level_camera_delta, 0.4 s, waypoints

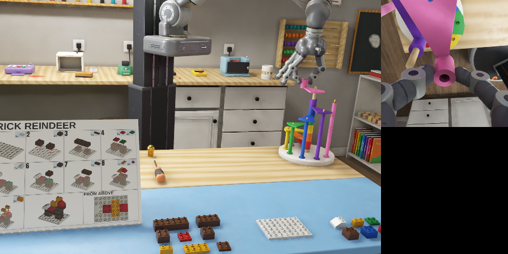R 472 255 1581, -2 99 15, -100 0 -8, 20, tips 0 -23 175, 30 96 176, 0 20 177, -30 103 174. Base. Camera 1311, 1 29 96, 100 -5 0

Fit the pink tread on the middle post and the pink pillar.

R543481512500452501485t500518493i500500500m500473488r500505497 B500500500
